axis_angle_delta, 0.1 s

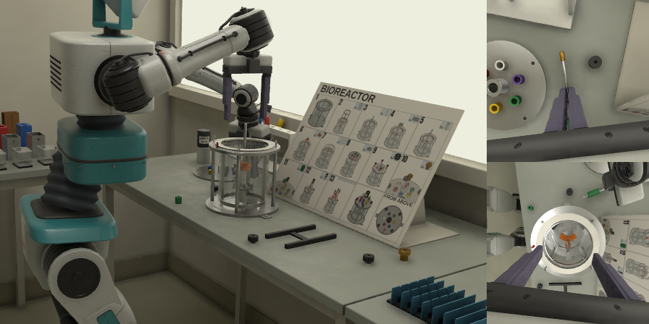R 451 47 264, 0 0 -100, 100 3 0, 98. L 572 248 37, 18 10 -98, 50 -87 0, 5. Base. Camera -319 -1715 607, 39 89 -24, 92 -39 4

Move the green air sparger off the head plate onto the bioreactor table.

right position: 0.0 0.0 0.0
left position: -0.2 -0.4 -1.5; rotation: -0.34 0.15 0.93 1.4; gripper: 0.0
base: 0.0 0.0 0.0
